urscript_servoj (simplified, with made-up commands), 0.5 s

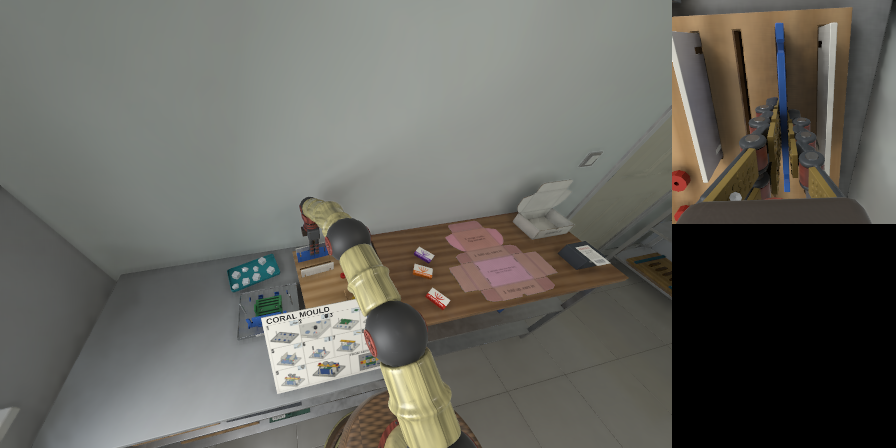R joints -15 60 13 49 0 58 -86, 801 215 944, -1 0 -100, 98 20 -1, 5. Torso joints 338. Base. Camera 66 187 1833, 71 -8 -70, -10 -99 0
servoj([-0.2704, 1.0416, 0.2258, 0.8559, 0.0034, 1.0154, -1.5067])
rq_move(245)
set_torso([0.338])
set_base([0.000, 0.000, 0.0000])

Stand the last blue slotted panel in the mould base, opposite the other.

servoj([-0.3456, 0.8615, 0.2542, 0.9915, 0.0028, 1.0291, -1.4137])
rq_move(255)
